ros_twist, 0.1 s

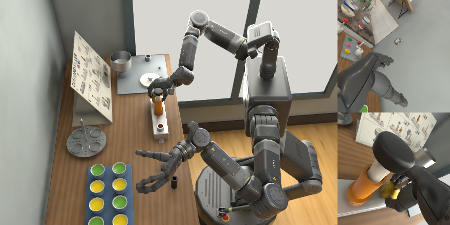R 504 -83 66, 14 -4 -99, 94 -31 14, 40, tips 16 18 124, 24 74 125, 6 74 125, -10 43 55, -22 42 51. L 475 560 399, 98 19 2, 19 -98 3, 96, tips 15 12 123, 21 -106 124, 4 -106 125, -13 -107 122, -28 -104 102. Base. Camera 342 1149 1302, 6 -68 -73, -99 -10 1

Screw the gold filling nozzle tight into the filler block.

right_twist: {linear: {x: -0.005, y: -0.005, z: -0.002}, angular: {x: -0.05, y: 0.03, z: -0.86}}
right_gripper: {position: 0.026}
right_thumb: {thumb_x: -0.010, thumb_y: -0.090, thumb_z: 0.030}
right_index: {index_x: 0.002, index_y: 0.051, index_z: 0.010}
right_middle: {middle_x: 0.009, middle_y: 0.054, middle_z: 0.018}
right_ring: {ring_x: 0.000, ring_y: 0.000, ring_z: 0.000}
right_little: {little_x: 0.000, little_y: 0.000, little_z: 0.000}
left_twist: {linear: {x: 0.000, y: 0.000, z: 0.000}, angular: {x: 0.00, y: 0.00, z: 0.00}}
left_gripper: {position: 0.096}
left_thumb: {thumb_x: 0.000, thumb_y: 0.000, thumb_z: 0.000}
left_index: {index_x: 0.000, index_y: 0.000, index_z: 0.000}
left_middle: {middle_x: 0.000, middle_y: 0.000, middle_z: 0.000}
left_ring: {ring_x: 0.000, ring_y: 0.000, ring_z: 0.000}
left_little: {little_x: 0.000, little_y: 0.000, little_z: 0.000}
cmd_vel: {linear: {x: 0.000, y: 0.000}, angular: {z: 0.00}}
